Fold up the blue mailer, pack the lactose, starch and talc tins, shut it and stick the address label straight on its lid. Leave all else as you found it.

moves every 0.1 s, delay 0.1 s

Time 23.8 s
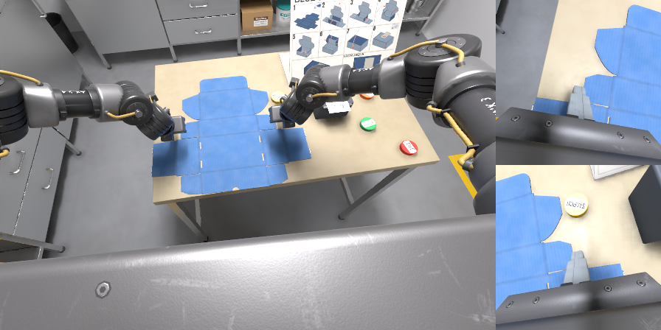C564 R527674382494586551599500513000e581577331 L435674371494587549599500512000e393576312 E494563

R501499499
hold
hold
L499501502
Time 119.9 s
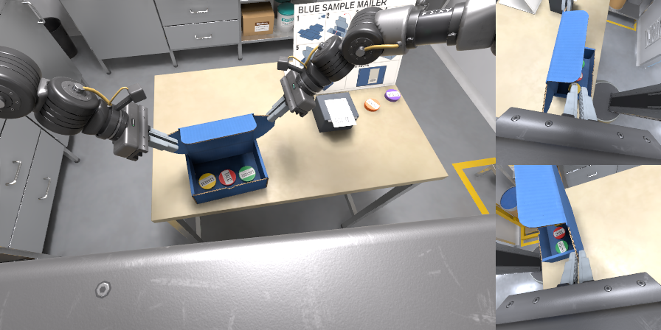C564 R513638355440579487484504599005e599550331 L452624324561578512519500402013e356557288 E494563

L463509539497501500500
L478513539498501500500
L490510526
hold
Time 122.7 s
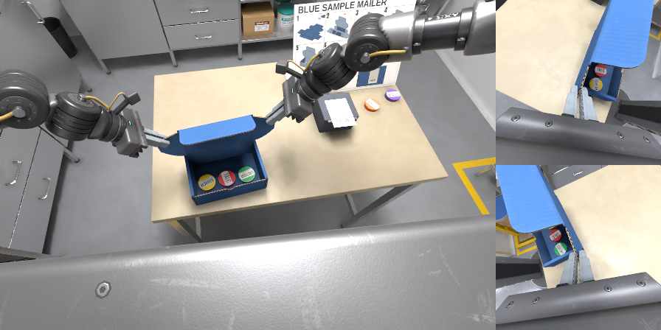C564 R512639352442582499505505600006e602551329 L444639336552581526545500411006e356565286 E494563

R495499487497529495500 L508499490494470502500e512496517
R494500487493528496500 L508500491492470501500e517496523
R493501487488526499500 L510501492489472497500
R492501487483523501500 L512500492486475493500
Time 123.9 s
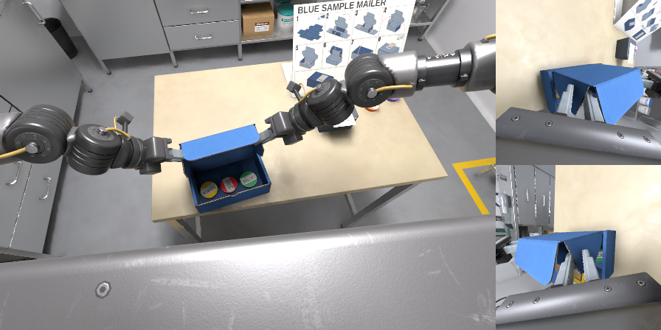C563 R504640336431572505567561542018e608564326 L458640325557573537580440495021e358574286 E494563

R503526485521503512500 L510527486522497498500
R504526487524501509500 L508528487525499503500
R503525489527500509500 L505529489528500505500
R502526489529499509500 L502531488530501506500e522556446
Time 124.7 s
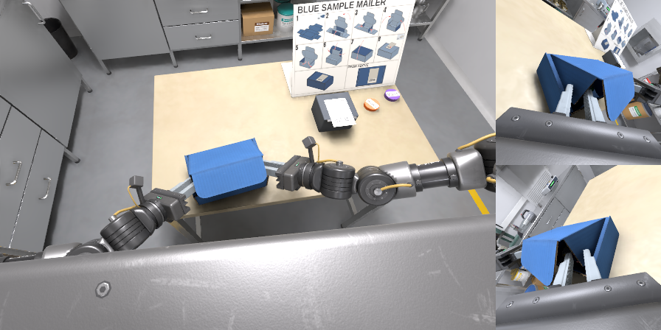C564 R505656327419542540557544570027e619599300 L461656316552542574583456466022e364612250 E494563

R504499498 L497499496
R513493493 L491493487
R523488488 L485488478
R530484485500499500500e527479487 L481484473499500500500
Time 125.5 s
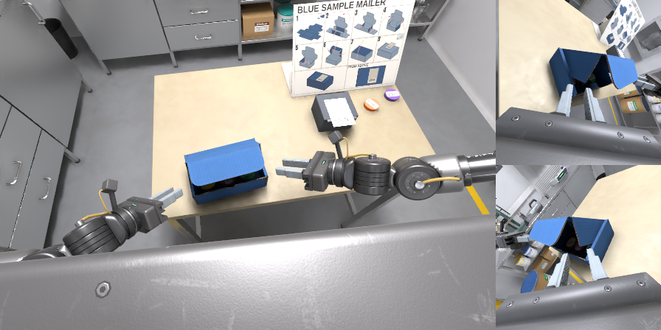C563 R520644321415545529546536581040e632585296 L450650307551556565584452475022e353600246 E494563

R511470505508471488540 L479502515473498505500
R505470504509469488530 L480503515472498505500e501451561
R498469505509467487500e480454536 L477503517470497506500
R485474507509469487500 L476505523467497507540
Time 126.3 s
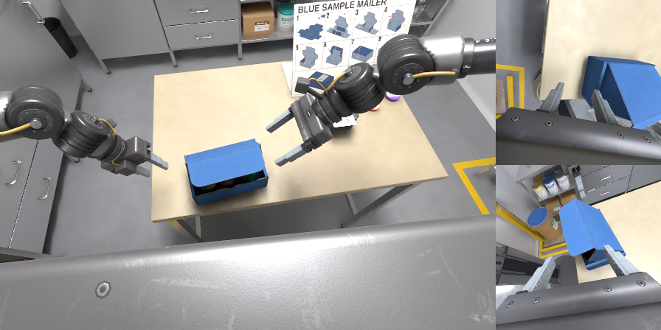C564 R510627325429568479483511598092e618554319 L435654325539592503590461519060e358568287 E494563

R451507503502495498500e446501528 L511520562
R462506502502496499500e458502519 L512516550498500501500
R480503501 L507508527
R494500499501499500500
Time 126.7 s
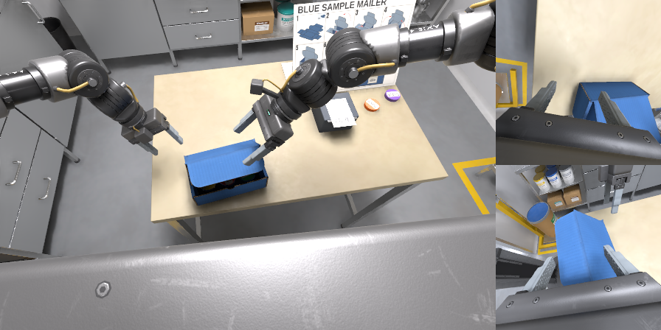C564 R492630326433570476476510597092e597555331 L438662347537593493591465523080e377570305 E494563

hold
hold
hold
hold
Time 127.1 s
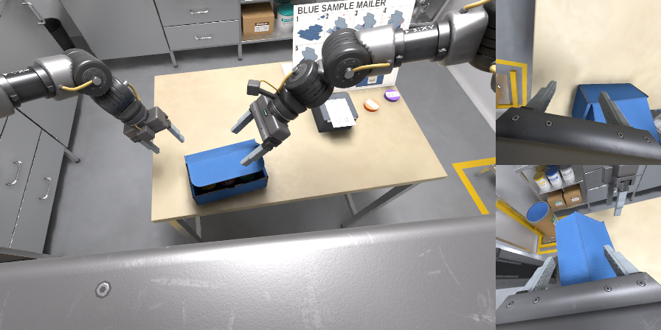C564 R492630326433570476475509596092e595556332 L438662348537593494591466523080e379571308 E494563

hold
R501500501 L500500500
R501500500
hold
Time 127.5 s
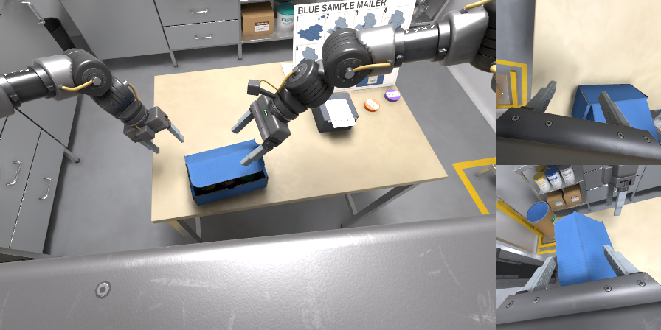C564 R492630326433570476475509596092e595556331 L438662348537593494591466523080e379570307 E494563

hold
hold
R500507499 L525506502
R501515497500499500500 L551512504
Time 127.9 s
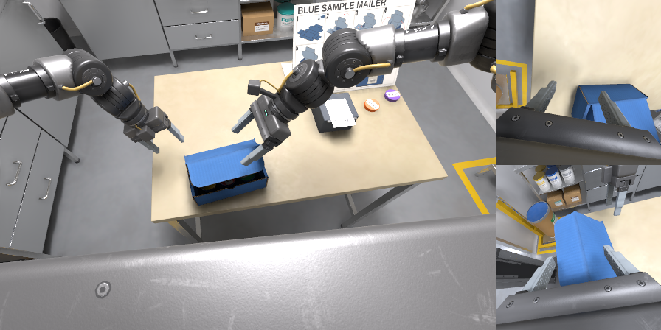C564 R492630326433570476475509596092e595556332 L438662348536593494591466523080e379571307 E494563

R503519497501498500500 L565516505
R504518499501497500500 L564515506
R502516501 L557511506500498500500e545511517
R499514502 L549507504500497500500
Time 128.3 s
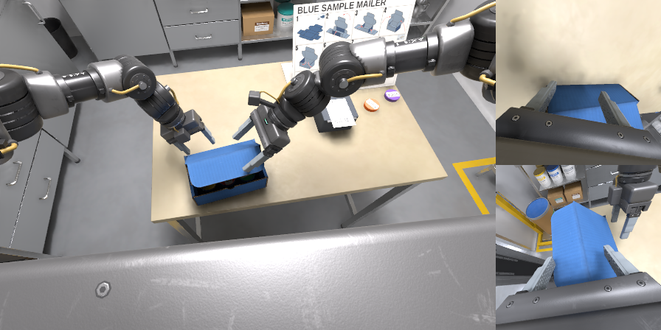C564 R492637325434571475473509596092e594560331 L460668350536593494591466523080e395577314 E494563

R498515501505500501500 L538504502
R499517500510500503500 L528502498501498500500
R500520501508500503500 L516501498
R500519505503501501500 L506500499
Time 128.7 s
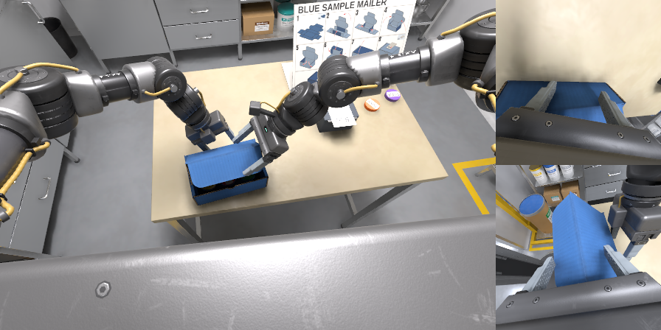C564 R492643326433571479472502596092e595564331 L478670350537593495590466526080e409579318 E494563

R497517510496501499500
R495515512490500497500
R495514512489500496500
R497514508492500497500
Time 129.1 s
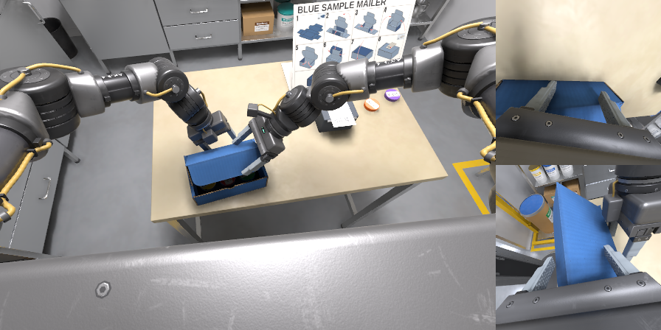C564 R491651330433570475472508596092e591569331 L479670350537593496590466526080e410580318 E494563

R500513501500500500500
R503513495507500502500 L500498500500500500460
R503514491509500502500 L496488504500500500460
R504513490507500501500 L490476506500500500460
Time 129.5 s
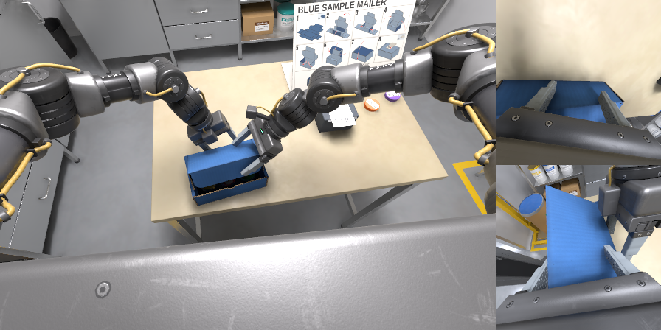C564 R491655331433570477472505596093e589572331 L479669350537593496590466526080e410579318 E494563

R503510492 L485463498
L485458483501499499460
L494465466505498497460
L504478453507498495460
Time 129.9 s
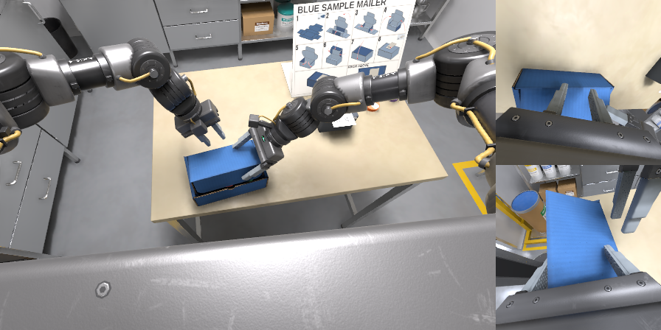C564 R491657329431570481472499596093e591574330 L473654347537593498590464527040e400572318 E494563

L513488446508498494500e472509484
Re496498502 L516494447508497495500
L514505457506498496500
R502504497498500499516 L509514472503499497500
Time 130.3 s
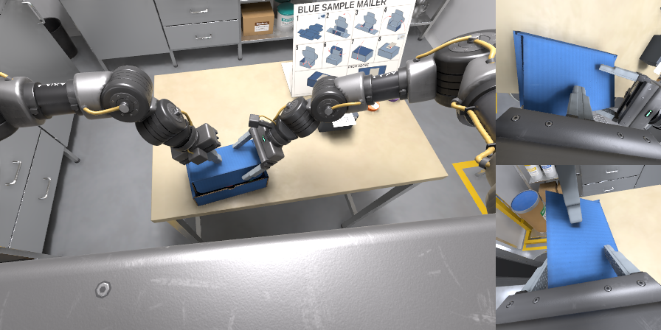C564 R491657329431570481472498596094e591574330 L478649326544589511586455525000e388574312 E494563

L504514485
L501508494
L500505497499500500500
hold
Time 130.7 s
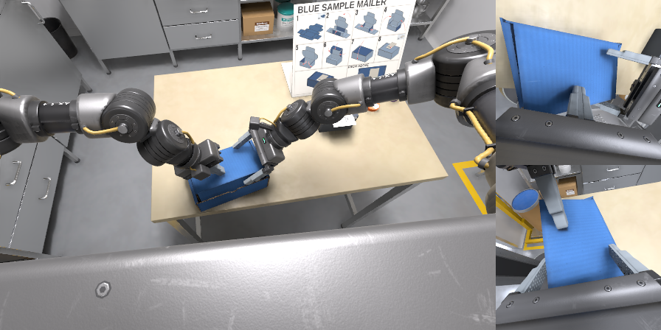C564 R492658328432571481472500596110e591574330 L480653321545588513585453525000e387580309 E494563

hold
R500496499 L500503499
R503481498 L500509498
R509466498499503501460 L500515498
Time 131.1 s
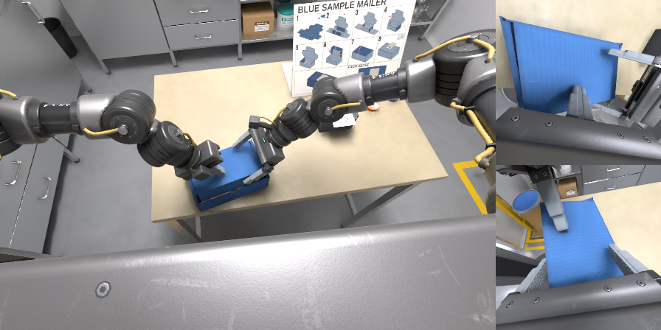C564 R492657328432571480472500596110e591573330 L480654320546588513584453525000e387581308 E494563

R526470503491516510460 L500517498
R541485509483530521460 L500516499
R553496512478538526500 L501514499
R556497514478541528460e566534432 L502512500
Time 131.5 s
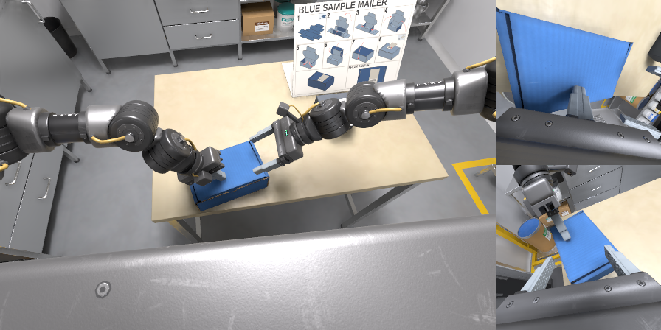C564 R504647330417555492499513599087e610574321 L480660320546588512584453525000e388585307 E494563

R555497515478541528460 L501508500
R553498515478541527465
R554501516478541527500
R556504517478542527500
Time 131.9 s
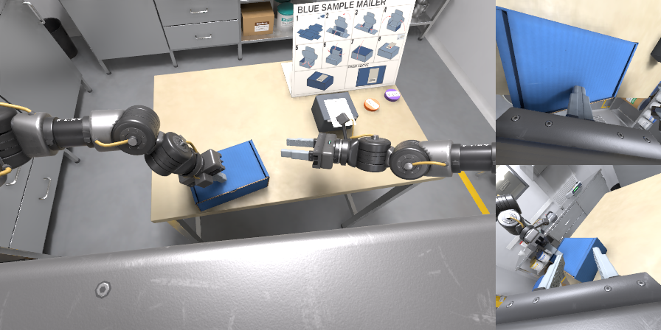C564 R522645336407527526536545582054e631586295 L480662320545588513585453525000e387587306 E494563

R558508519479541527500
R560511521478542527500
R561515523478542527500e496525472
R561518524478542527500e493523479
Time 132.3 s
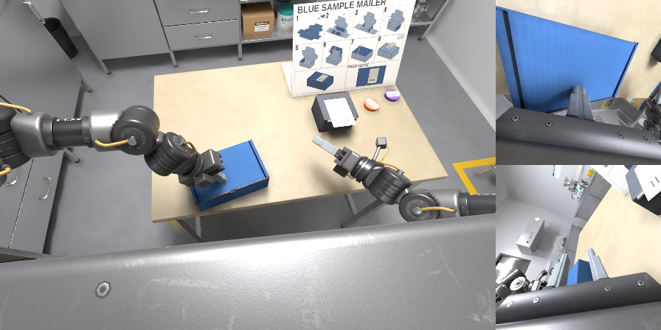C564 R549648344434511574545585528034e636596276 L480662320545588513585453525000e387587306 E494563

R563520525479542527500e492520484
R561522524479540526500e492516489
R546527524484531520500e489515498
R528529523490521512500
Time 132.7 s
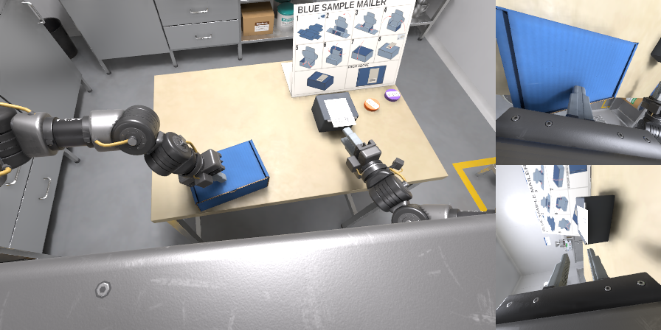C564 R574656354476519595514598483034e634603270 L480662320545588513585453525000e387587306 E494563

R512521515495510506500
hold
R502502500499501500500
hold
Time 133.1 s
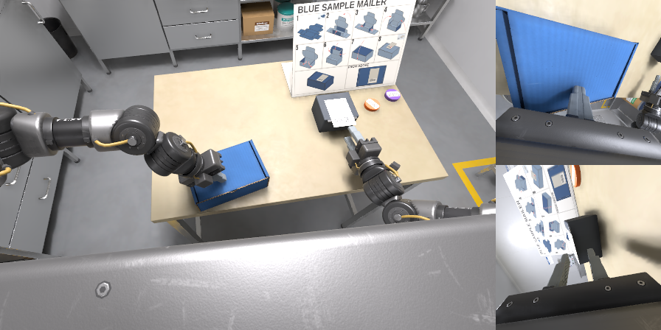C564 R578663359487524596503597476034e630607271 L480662319545588513584453525000e388587306 E494563

hold
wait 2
R499500499
hold
hold
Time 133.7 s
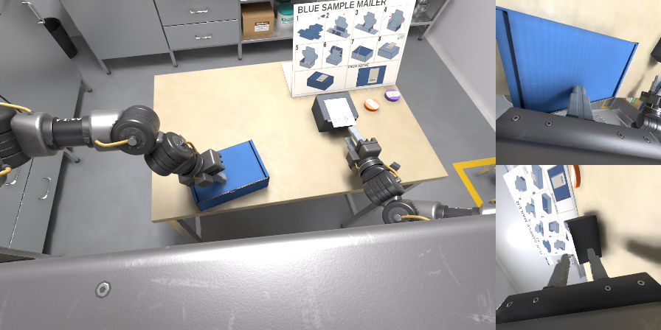C564 R578663359487524596503597476034e630607271 L480662320545588513585453525000e387587306 E494563

hold
R498500511 L500489500
R496500523 L499478502
R495499529 L499472511500499500500
R496499527500499500466 L497476521500498500500
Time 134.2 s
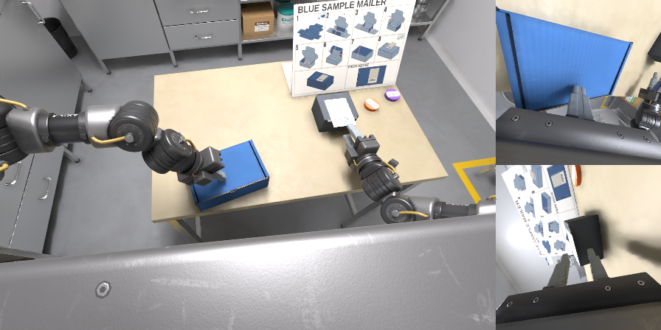C564 R578663363487524596503597476034e629608273 L480658320545588513584453525000e387584307 E494563

R498498517 L496483532500497500500
R499498506 L494490540500496500500
L494493545500495500500e505486508
R500498499 L495494542500495500500
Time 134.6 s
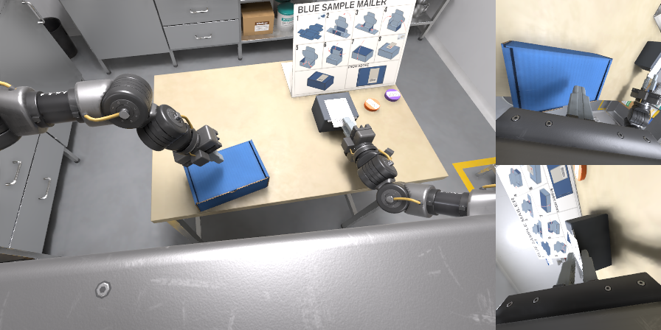C564 R577663371486524596504597476006e627608276 L478650332545588515583453529000e387577310 E494563

R500500499 L496496528
hold
hold
hold
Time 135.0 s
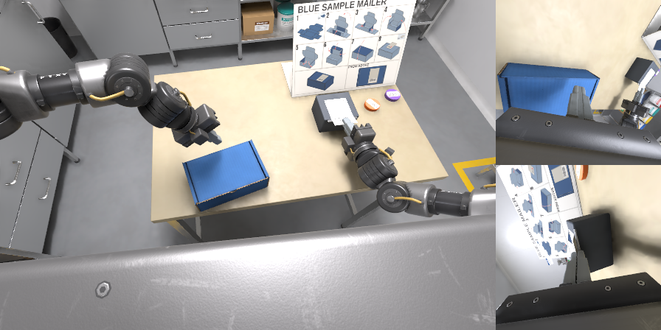C564 R577662371486524596503597476000e627607276 L477649343544588516582453532000e389574312 E494563

hold
hold
L500500499
L500500498
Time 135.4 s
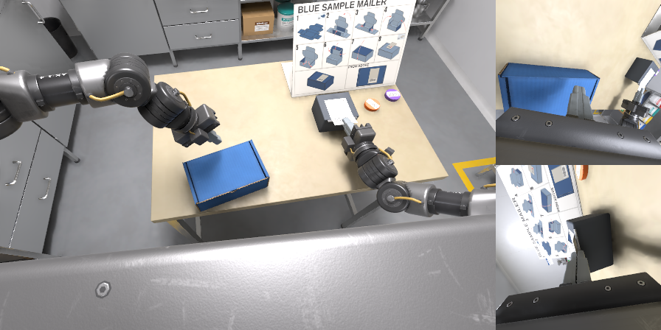C564 R577662371486524596503597476000e627608276 L477649343544588516582453532000e389574312 E494563

hold
hold
hold
R500488498504500500500
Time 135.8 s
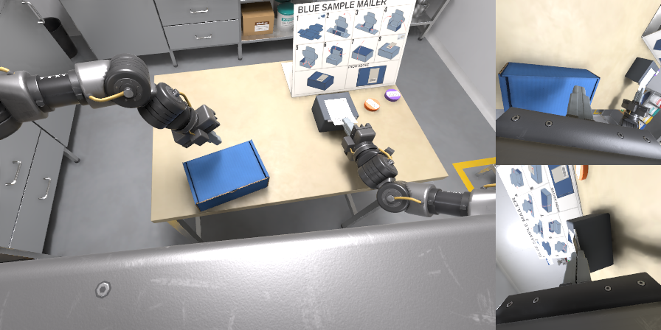C564 R577662371486524596503597476000e627608276 L477649343544588516582453532000e389574312 E494563

R500476497509500501500
R499470495512500502500
R495471494512500502500e499502498
R481477486510498501500
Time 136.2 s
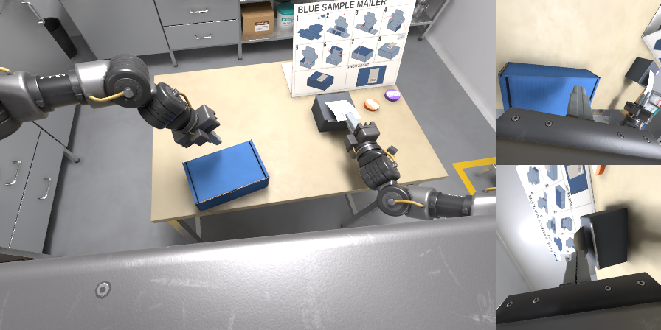C564 R576653370486512598502599488000e628608275 L477649343544588516582453532000e389574312 E494563

R466484478507496501500
R454492469504495501500
R449496466502495500500
R447499464500494500500e480520493
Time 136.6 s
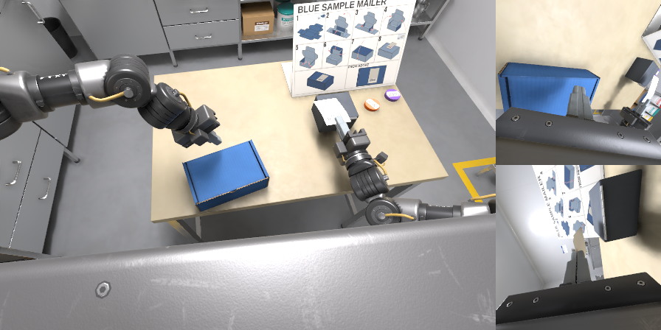C564 R562647360481504598501600496000e624612273 L477649343544588516582453532000e389574312 E494563

R447499465500494500500e478521494
R447499466500494500500e476523488
R447500466500494500500e474526480
R447499465501494500500
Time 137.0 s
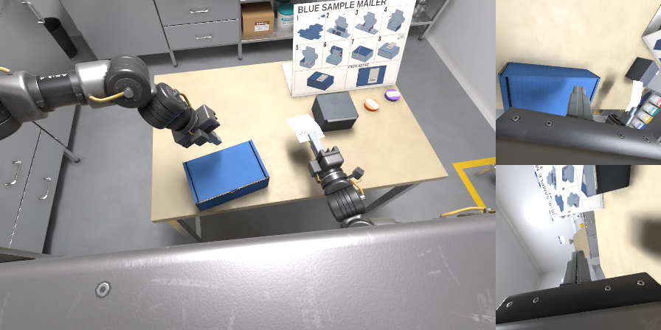C564 R540647345473505596502600496000e616621269 L477649343544588516582453532000e389574312 E494563

R447499465501494501500
R447501467500495501500
R448503470500496500500
R450505473500497500500e460521478
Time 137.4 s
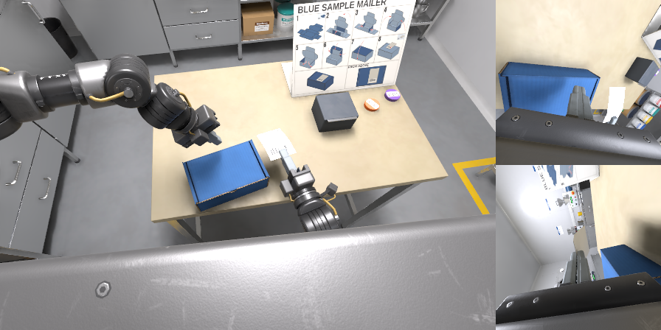C564 R518647332466504594501600496000e603631262 L477649343544588516582453532000e389574312 E494563

R453505477500498500500e460518478
R455507479
R455508481
R455508482
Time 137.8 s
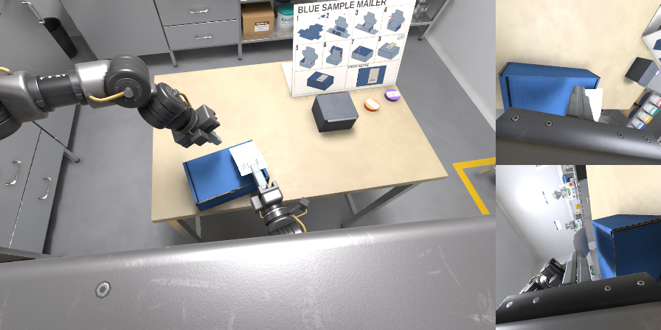C564 R498650322464504593501600497000e586639253 L477649343544588516582453532000e389574312 E494563

R458508483
R473505489
hold
R500500500
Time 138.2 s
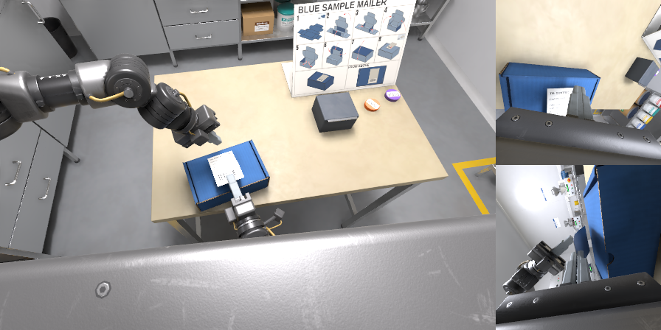C564 R485652317464504593502600497000e570642248 L477649343544588516582453532000e390574312 E494563

hold
hold
hold
R499506501495500498500 L501504496500499500500
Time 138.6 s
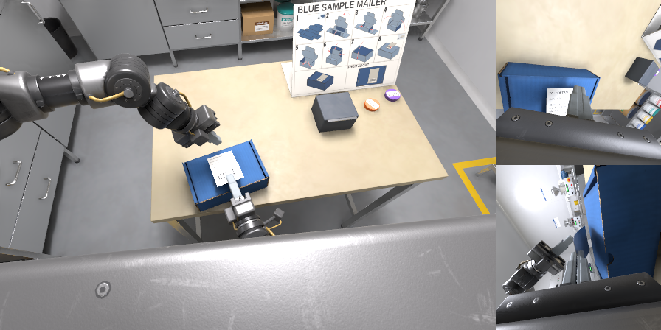C564 R484652317464504593501600496000e569642247 L477649343544588516582453532000e389574312 E494563

R499511503489500496500e500500505 L503508491
R499514505487499495500 L505510489
R499514505487499495500 L505510490
R500509503491500496500 L505509490
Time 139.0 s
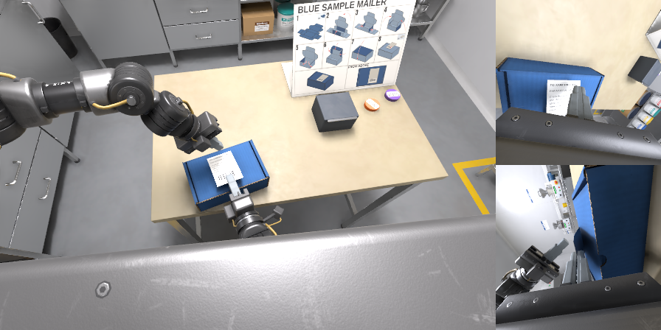C564 R484657318463519591507598482000e570642249 L478652340544588517582453533000e389576312 E494563

L504510489
L503514492
L502518496
L501518498
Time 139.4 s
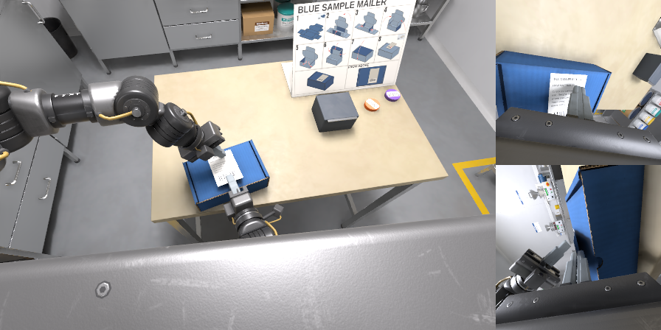C564 R484658319464525590509597477000e569642250 L480657336544588517582453533000e390580311 E494563

L500516499
L500509500
hold
hold
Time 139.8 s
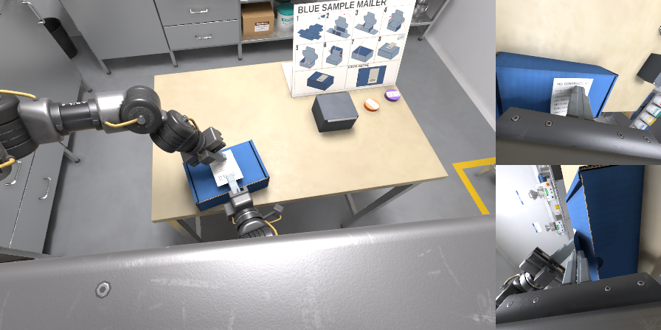C564 R484658319464525590509597477000e569642250 L480661336544588517582453533000e391584309 E494563

R499500500500500500513
hold
hold
hold
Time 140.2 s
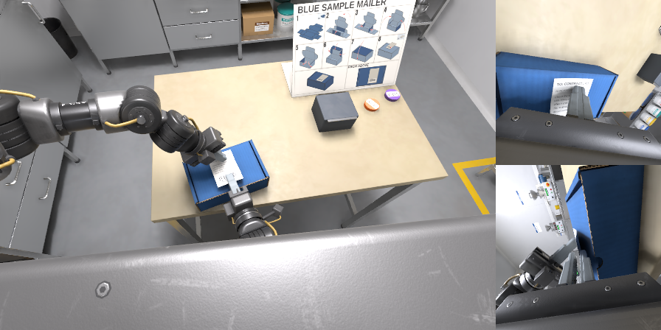C564 R484658319465525590509597477013e569642250 L480661336544588517582453533000e391584309 E494563

hold
hold
R500500499
R504498493
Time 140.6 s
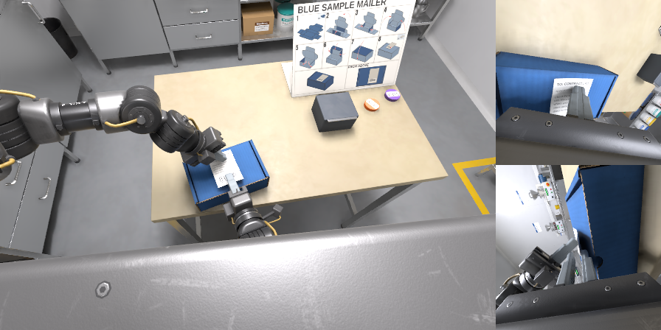C564 R484658319464525590509597477013e569642250 L480661336544588517582453533000e391584309 E494563

R507496485
R509495481
R509494480e508499479
R508495481e508498474
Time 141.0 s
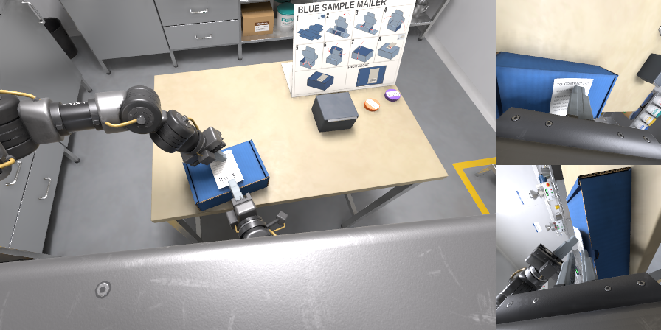C564 R487656313464525590509597477013e571642246 L480661336544588517582453533000e391584309 E494563

R507495482e507498476
R505497488
hold
hold
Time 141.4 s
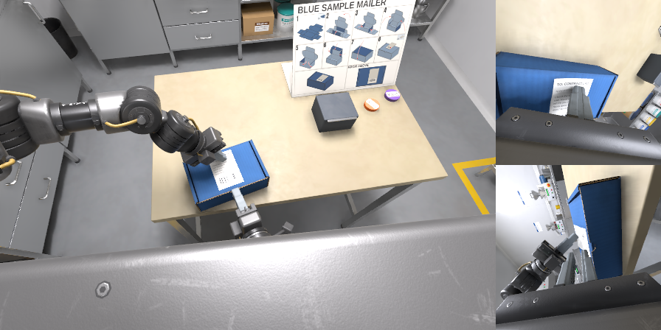C564 R489655306464525590509597477013e574642237 L480662336544588517582453533000e391584309 E494563

hold
hold
R515497502500500500540 L500494499
R530494503500500500540 L501486497
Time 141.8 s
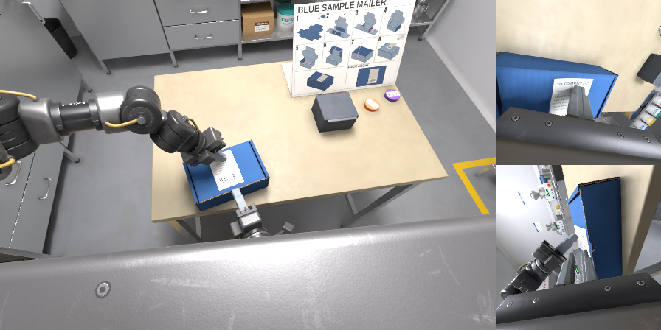C564 R489655306464525590509597477013e574642237 L480661336544588517582453533000e391584309 E494563

R539493503500500500540 L505486491500501500500
R539493502501500500540 L508494482
R538493502501500500527 L508502480
R537493502e538487507 L506508483
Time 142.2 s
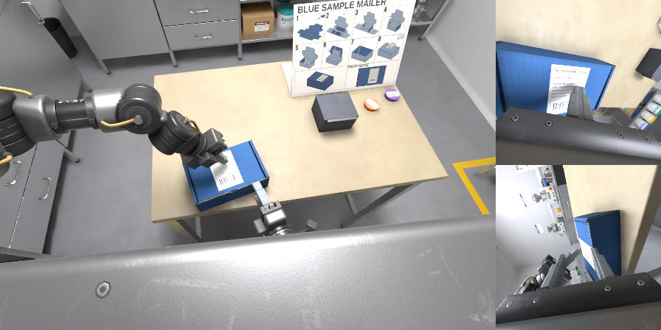C564 R505652307464525590510597477054e587639237 L481657331544588517582453532000e390583310 E494563

R537494503 L504513490
R537494504 L502514496
R537494504 L501510499
R535494502
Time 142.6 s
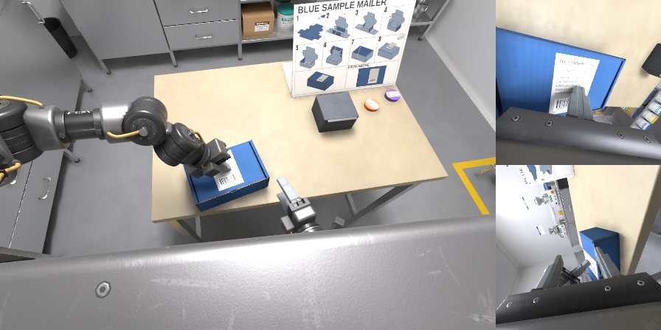C564 R520649308464525590510597477060e603633239 L483662327544588517582453532000e392587308 E494563

R522496501
R508498501 L500502499
L500494499
L501486497
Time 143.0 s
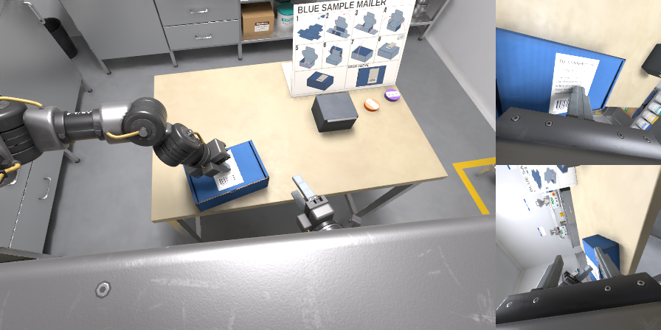C564 R528648309464525590509597477060e613627240 L483662327544588517582453532000e391587308 E494563

L504486490e502490506
L507493482
L508502480
L507508482
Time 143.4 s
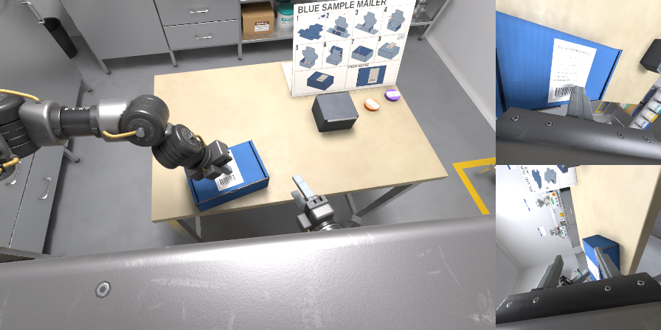C564 R528648309464524590509597477060e613627240 L485657323544588517582453532000e392584310 E494563

L504513489
L502514496
L500510499
hold
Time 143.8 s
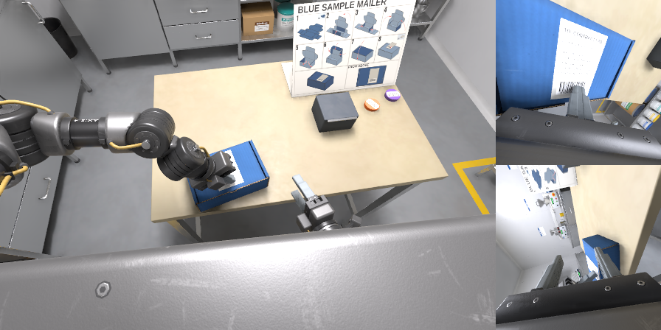C564 R528648309464524590510597477060e613627240 L487662319544588517582453532000e394589308 E494563

hold
hold
hold
L499485499
L496468499499500501540
